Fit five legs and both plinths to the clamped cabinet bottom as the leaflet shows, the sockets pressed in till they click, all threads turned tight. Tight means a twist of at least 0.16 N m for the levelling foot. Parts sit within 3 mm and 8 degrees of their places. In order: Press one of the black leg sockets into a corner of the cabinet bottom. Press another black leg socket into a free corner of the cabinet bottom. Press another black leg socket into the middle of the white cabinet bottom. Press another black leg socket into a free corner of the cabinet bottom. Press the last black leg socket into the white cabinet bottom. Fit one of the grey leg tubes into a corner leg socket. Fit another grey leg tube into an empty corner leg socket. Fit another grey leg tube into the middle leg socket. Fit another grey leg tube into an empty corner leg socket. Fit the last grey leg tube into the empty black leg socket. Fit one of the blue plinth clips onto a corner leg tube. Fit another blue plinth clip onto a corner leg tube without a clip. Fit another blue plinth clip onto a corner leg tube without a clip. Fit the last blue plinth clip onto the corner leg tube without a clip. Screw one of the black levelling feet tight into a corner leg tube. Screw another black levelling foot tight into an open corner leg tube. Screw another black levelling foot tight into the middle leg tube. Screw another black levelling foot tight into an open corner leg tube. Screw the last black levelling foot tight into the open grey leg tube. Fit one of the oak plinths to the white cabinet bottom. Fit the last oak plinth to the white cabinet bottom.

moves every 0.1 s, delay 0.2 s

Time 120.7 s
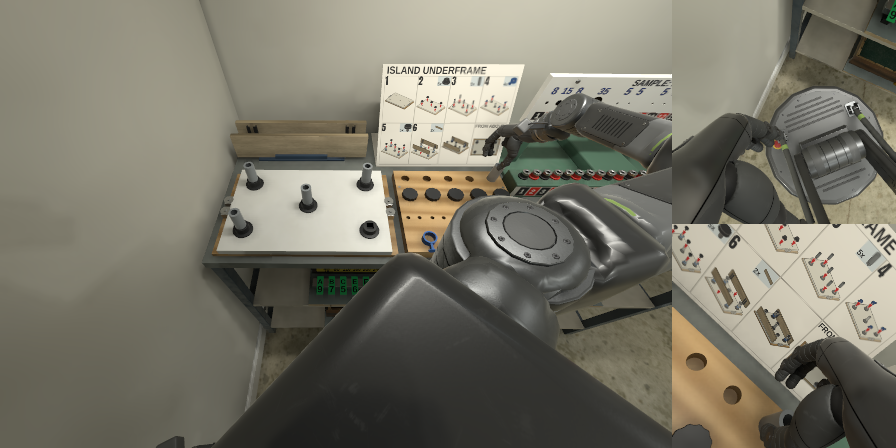C555 R618620396499600500478500598046t515516625i524577626m507578626r490540566l479539559e613550301 L456656224568571484556434450096t515512623i521394624m504394625r487393622l472396602e479618156 E454554

hold
hold
hold
hold
R499498500
R500498500
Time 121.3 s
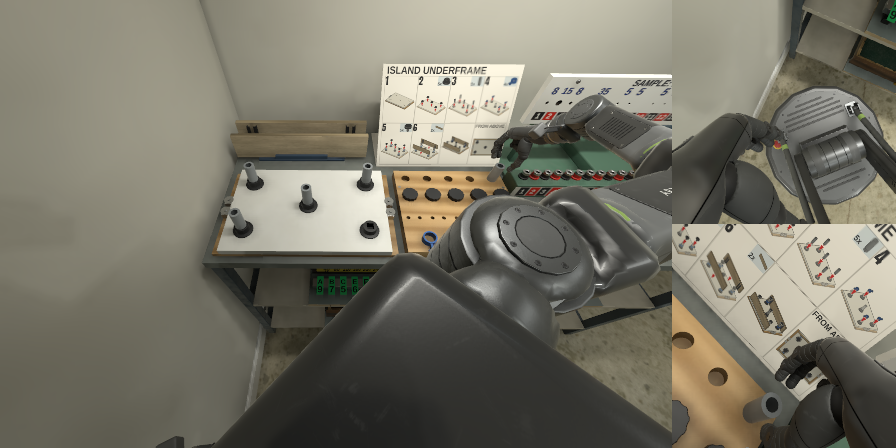C555 R624622397500600500474500597046t515516625i524577626m507578626r490540566l479539559e613554303 L456656224568571484556434450096t515512623i521394624m504394625r487393622l472396602e479618156 E454554

hold
hold
hold
R497505500t500505500i500496500m500495500
R496512500501501499500t500506500i500494500m500494500
R497517500m500494500
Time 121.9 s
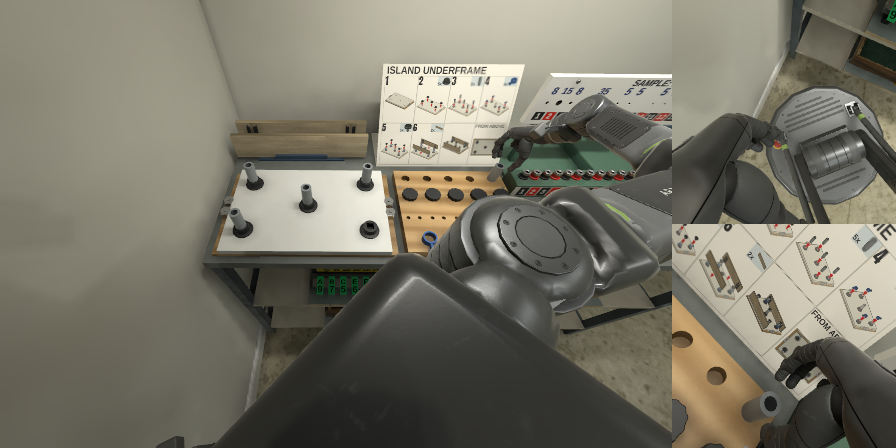C555 R624622397500600500474500597046t515516625i524577626m507577626r490540566l479539559e613554303 L456656224568571484556434450096t515512623i521394624m504394625r487393622l472396602e479618156 E454554

R498516500t500505500i500494500m500494500
R499509500500500500500t500505500i500494500m500494500
R498503499500499500500t500505500i500494500m500494500
R498499499t500506500i500494500m500494500
R498499499500499500500t499506500i500494500m500494500
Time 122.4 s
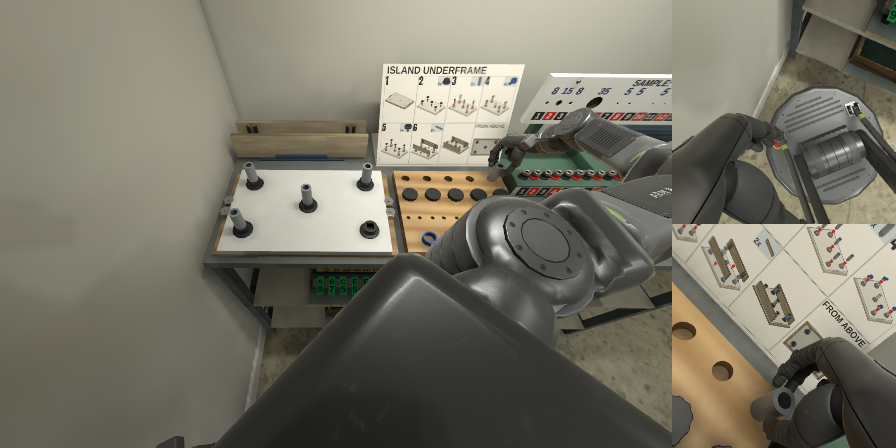C555 R624629397500600500475500597028t515524625i524568626m507568626r490540566l479539559e612557303 L456656224568571484556434450096t515512623i521394624m504394625r487393622l472396602e479618156 E454554

Rt499501500i500494500m500498500
R499498500t500504498i499498499m499497498
R499492500t501509497i499497498m499496497r500500499l500500499
R499486500t502514496i499497498m500495497r500500497l501500497
R498480500i499496499m500495498
